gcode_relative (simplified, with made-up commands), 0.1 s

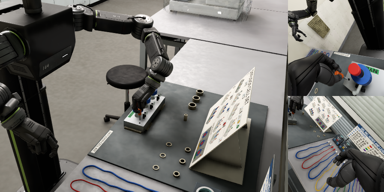R 362 -371 1026, 0 0 -100, 97 26 0, 42, tips 13 12 105, 20 66 105, 5 67 105, -8 33 55, -18 33 50. L 459 78 917, 1 0 -100, 50 87 0, 5, tips 13 -30 104, 21 -46 105, 5 -49 105, -8 -35 47, -18 -35 43. Base. Camera 858 -802 1602, -33 77 -54, 91 41 3

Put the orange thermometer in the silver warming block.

T1 G91 G1 X0.0 Y0.0 Z0.0 A0.0 B0.0 C0.0 S42.2
T2 G91 G1 X0.2 Y0.0 Z-1.6 A0.0 B0.0 C0.0 S0.0
